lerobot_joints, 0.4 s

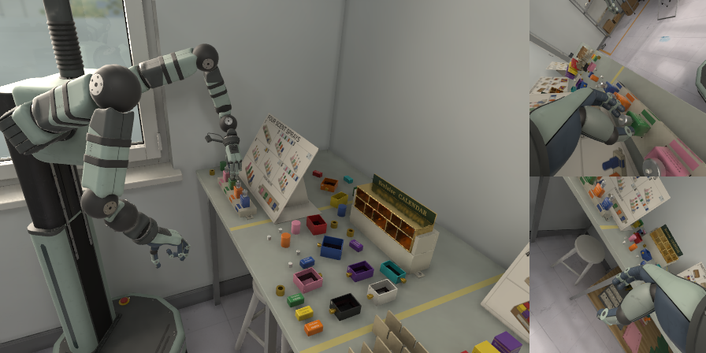R joints 119 10 -30 128 -58 18 -76, 383 -239 100, 0 -1 -100, 74 68 -1, 48, tips 13 9 105, 20 69 105, 6 70 105, -8 33 55. L joints 114 19 -30 102 -58 -8 -81, 428 291 83, 0 -1 -100, -46 89 -1, 27, tips 12 -19 105, 19 -59 105, 5 -59 105, -8 -34 53. Torso joints 812. Base. Camera 710 -904 708, -11 88 -46, 99 14 2
{"right_j1.pos": 119.3, "right_j2.pos": 9.5, "right_j3.pos": -30.3, "right_j4.pos": 127.7, "right_j5.pos": -57.5, "right_j6.pos": 17.8, "right_j7.pos": -76.1, "right_grip.pos": 59, "right_thumb_x.pos": 12.9, "right_thumb_y.pos": 8.8, "right_thumb_z.pos": 104.6, "right_index_x.pos": 20.4, "right_index_y.pos": 69.0, "right_index_z.pos": 105.4, "right_middle_x.pos": 5.8, "right_middle_y.pos": 69.7, "right_middle_z.pos": 105.5, "right_ring_x.pos": -8.4, "right_ring_y.pos": 33.5, "right_ring_z.pos": 55.1, "left_j1.pos": 114.1, "left_j2.pos": 18.7, "left_j3.pos": -29.6, "left_j4.pos": 102.1, "left_j5.pos": -57.9, "left_j6.pos": -7.6, "left_j7.pos": -80.7, "left_grip.pos": 33, "left_thumb_x.pos": 12.5, "left_thumb_y.pos": -19.4, "left_thumb_z.pos": 104.7, "left_index_x.pos": 19.4, "left_index_y.pos": -59.0, "left_index_z.pos": 105.0, "left_middle_x.pos": 5.4, "left_middle_y.pos": -58.9, "left_middle_z.pos": 104.9, "left_ring_x.pos": -8.2, "left_ring_y.pos": -34.2, "left_ring_z.pos": 52.8, "t1.pos": 812.3, "forward.pos": 0.0, "left.pos": 0.0, "turn_left.pos": 0.0}

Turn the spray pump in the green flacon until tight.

{"right_j1.pos": 119.2, "right_j2.pos": 9.5, "right_j3.pos": -30.3, "right_j4.pos": 127.5, "right_j5.pos": -57.5, "right_j6.pos": 17.7, "right_j7.pos": -76.0, "right_grip.pos": 60, "right_thumb_x.pos": 13.0, "right_thumb_y.pos": 8.9, "right_thumb_z.pos": 104.6, "right_index_x.pos": 20.3, "right_index_y.pos": 68.4, "right_index_z.pos": 105.4, "right_middle_x.pos": 5.8, "right_middle_y.pos": 69.8, "right_middle_z.pos": 105.5, "right_ring_x.pos": -8.4, "right_ring_y.pos": 33.6, "right_ring_z.pos": 54.9, "left_j1.pos": 120.2, "left_j2.pos": 16.4, "left_j3.pos": -23.6, "left_j4.pos": 122.1, "left_j5.pos": -39.8, "left_j6.pos": 28.9, "left_j7.pos": -48.9, "left_grip.pos": 34, "left_thumb_x.pos": 12.6, "left_thumb_y.pos": -19.0, "left_thumb_z.pos": 104.7, "left_index_x.pos": 19.4, "left_index_y.pos": -59.3, "left_index_z.pos": 105.0, "left_middle_x.pos": 5.4, "left_middle_y.pos": -58.5, "left_middle_z.pos": 104.9, "left_ring_x.pos": -8.2, "left_ring_y.pos": -33.4, "left_ring_z.pos": 55.3, "t1.pos": 812.3, "forward.pos": 0.1, "left.pos": 0.0, "turn_left.pos": 0.0}
